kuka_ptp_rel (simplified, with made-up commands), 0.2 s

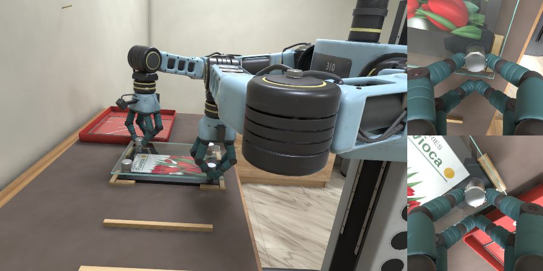R joints 77 22 -72 74 74 -99 84, 553 -108 815, 1 0 -100, 82 -58 1, 18, tips 19 -17 131, 19 17 131, -19 7 128, -19 -5 127. L joints 87 35 -89 121 -93 90 -85, 363 68 813, 1 0 -100, -99 -16 -1, 17, tips 18 17 130, 19 -17 130, -19 -6 127, -19 6 128. Torso joints 555. Base. Camera 410 653 1118, -3 -94 -35, -100 1 7

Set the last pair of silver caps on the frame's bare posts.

R: PTP_REL {A1 -0.98, A2 -1.04, A3 1.28, A4 0.50, A5 -1.32, A6 -1.11, A7 25.43}
R: GRIP(3.1)
L: PTP_REL {A1 0.07, A2 -0.94, A3 0.02, A4 -2.43, A5 0.65, A6 0.06, A7 -26.33}
L: GRIP(2.7)
